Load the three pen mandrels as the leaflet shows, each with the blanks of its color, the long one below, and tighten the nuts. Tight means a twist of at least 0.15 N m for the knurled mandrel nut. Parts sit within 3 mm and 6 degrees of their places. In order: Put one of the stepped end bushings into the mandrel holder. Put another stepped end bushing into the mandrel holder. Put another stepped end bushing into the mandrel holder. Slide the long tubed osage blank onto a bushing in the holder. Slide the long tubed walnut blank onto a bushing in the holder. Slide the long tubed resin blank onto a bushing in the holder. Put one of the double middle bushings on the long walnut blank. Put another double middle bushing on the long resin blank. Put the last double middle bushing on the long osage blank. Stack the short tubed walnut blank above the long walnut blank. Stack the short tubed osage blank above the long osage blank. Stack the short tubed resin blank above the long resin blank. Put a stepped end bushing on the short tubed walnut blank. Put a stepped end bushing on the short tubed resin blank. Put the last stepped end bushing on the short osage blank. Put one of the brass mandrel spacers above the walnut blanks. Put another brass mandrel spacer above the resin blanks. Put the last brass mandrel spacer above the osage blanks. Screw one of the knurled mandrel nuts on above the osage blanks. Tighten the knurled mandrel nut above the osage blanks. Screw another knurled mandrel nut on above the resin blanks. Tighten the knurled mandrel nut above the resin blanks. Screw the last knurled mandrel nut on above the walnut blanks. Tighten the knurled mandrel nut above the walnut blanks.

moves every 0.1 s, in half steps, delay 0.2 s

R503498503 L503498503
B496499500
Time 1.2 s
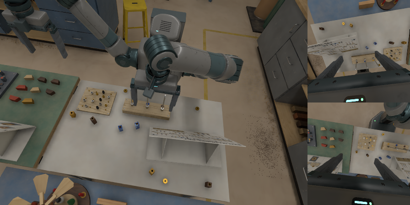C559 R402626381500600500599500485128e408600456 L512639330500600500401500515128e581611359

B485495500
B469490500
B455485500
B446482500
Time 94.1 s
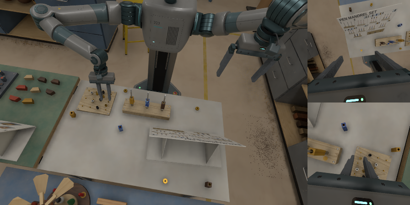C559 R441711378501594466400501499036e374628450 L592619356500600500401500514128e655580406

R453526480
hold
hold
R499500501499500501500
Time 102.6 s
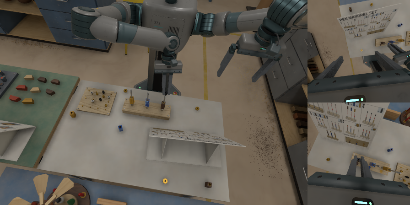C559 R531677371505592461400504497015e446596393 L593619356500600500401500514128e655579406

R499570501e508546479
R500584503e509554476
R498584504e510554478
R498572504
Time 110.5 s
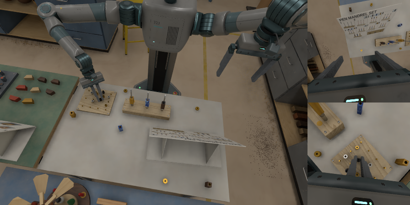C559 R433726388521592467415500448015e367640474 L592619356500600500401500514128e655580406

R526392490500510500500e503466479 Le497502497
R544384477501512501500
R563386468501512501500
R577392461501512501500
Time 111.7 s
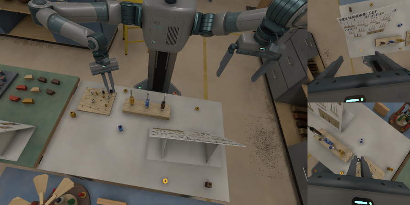C559 R463681375514592464407500464015e381616438 L592619356500600500401500514128e655580406

R634468518500514500500e604432389
R634482531500514500500e613436392
R632492538500514500500e620446397
R628496539500512500500e625452403
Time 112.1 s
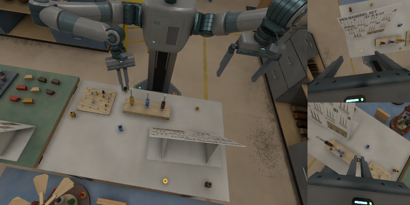C559 R486674376510592463404500473015e397605421 L593619356500600500401500514128e655580406

R609500526499510499500e614464420
R580504506
R549506492499504499500
hold
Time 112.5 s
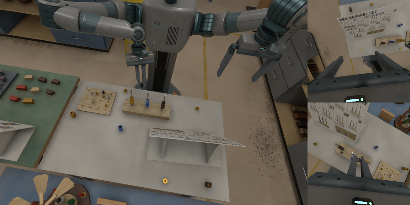C559 R503673380508592462402499478015e415598407 L593619356500600500401500514128e655580406

hold
hold
hold
R500498503500500500500
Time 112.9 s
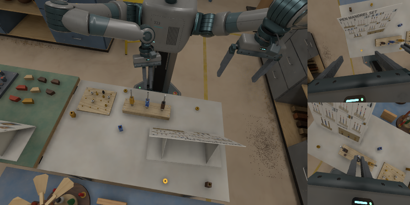C559 R507674379508592462402500479015e418598405 L593619356500600500401500514128e655580406

hold
hold
hold
hold
R497498503
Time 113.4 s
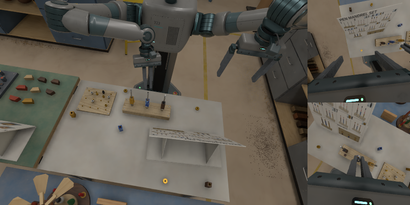C559 R507674379508592462402500479015e418598405 L593619356500600500401500514128e655580406

R496498504
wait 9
R502500493
R504500483
R504504478
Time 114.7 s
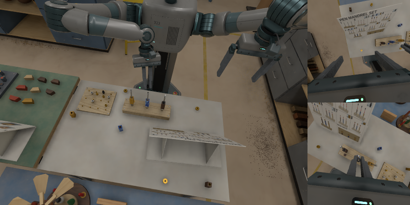C559 R507674379508592462402500479015e418598405 L593619356500600500401500514128e655580406

R504504478
R502506485
R502508493
R500508500
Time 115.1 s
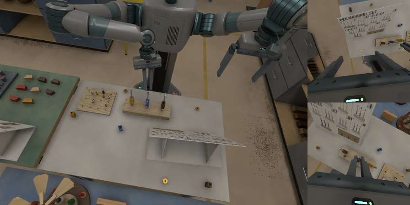C559 R508675375508592462402500479015e419599404 L593619355500600500401500514128e655580406

R500508503
R498510504
R499516501
R499532501
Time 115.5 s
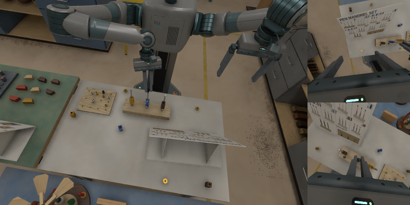C559 R508677375508592462402500479015e419601403 L593619356500600500401500514128e655580406

R499548501
R498570504e506546479
R498584504e506554476
R500582503
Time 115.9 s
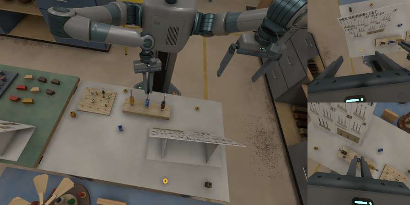C559 R508684374508592462402500480015e419605401 L593619356500600500401500514128e655580406

R500572503
R498552504
R498536504
R498524504
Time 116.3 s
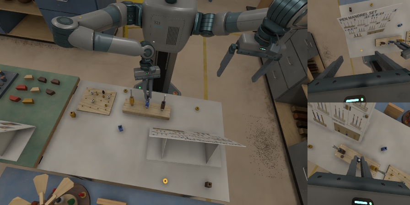C559 R508696375508592462402500479015e420613398 L593619355500600500401500514128e655579406

R500520503
hold
hold
hold
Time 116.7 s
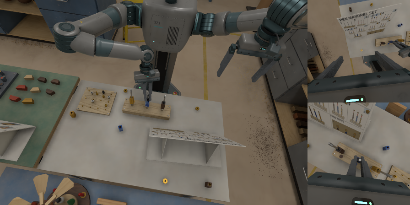C559 R508700375508592462402500479015e421616397 L593619356500600500401500514128e655579406

hold
R498500504500500500514
R498500504500500500511
hold
R499498501
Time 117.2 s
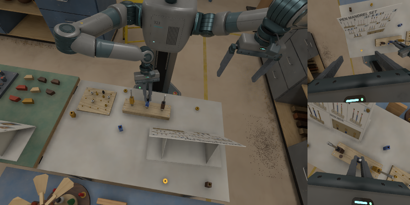C559 R508700375508592462402500479027e421617397 L593619356500600500401500514128e655579406

R496494514
R492486536e495488507
R487464554e489468515
R482434556e481446527
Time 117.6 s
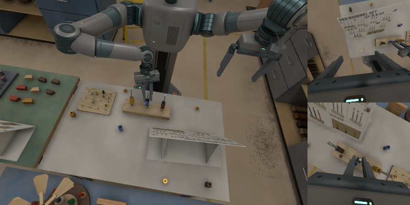C559 R508700376508592462402500479026e420616397 L593619355500600500401500514128e655580406

R482404537e475428538
R483382507e473418548
R486368481e474416552
R486362467e477422552
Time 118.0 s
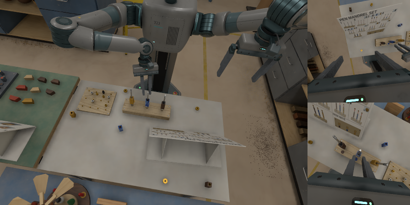C559 R505690383508592461402500479026e417606402 L593619356500600500401500514128e655580406

R481360463e476432554
R469362466e468442558
R448372474500496500500
R423388485500488500500
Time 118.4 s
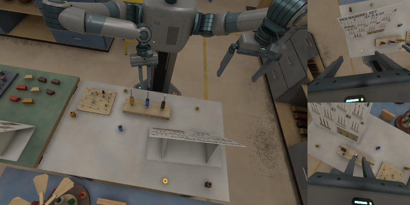C559 R503668378508592462402500480026e413594411 L593619355500600500401500514128e655580406

R397414501500478500500
R376442514500472500500
R364468524500470500500e381558610
R359486531500470500500e387568616
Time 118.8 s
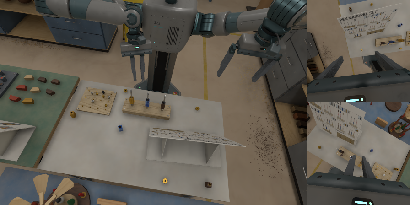C559 R488650375511592463404500471026e399594424 L593619356500600500401500514128e655580406

R360494536500470500500e398572620
R362498537500470500500e409574623
R362502537500470500500
R362508537499470501500
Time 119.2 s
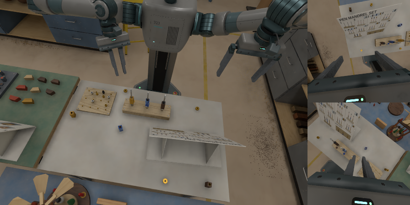C559 R469648379517592465410500457026e382605444 L592619356500600500401500514128e655580406

R367524540500468503500
R378546544501464501500
R399574546501462501500
R425600548501462501500
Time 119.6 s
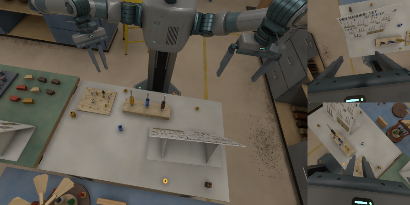C559 R447650385523592468418500442026e371618463 L592619356500600500401500514128e655580406

R455620545499464501500
R478632544500468503500
R493638541500470500500
R502638538500470500500
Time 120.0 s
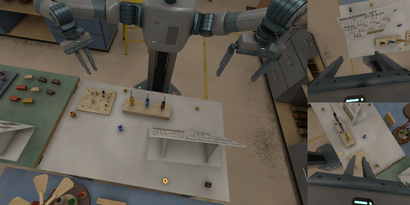C559 R435669392529592474434500425026e367629477 L592619356500600500401500514128e655580406

R505640539500470500500
R506640540500470500500
R506638540500472500500
R503632537500474500500
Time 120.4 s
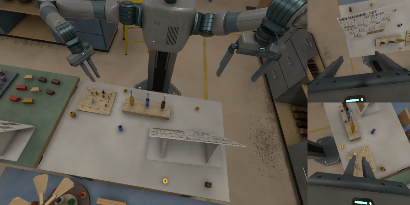C559 R435692398533592480447500415026e366636483 L592619356500600500401500514128e655580406

R504616531499478501500e498516507
R501594523499484501500e499512496
R502562514e499506496
R501534507500496500500e499504496
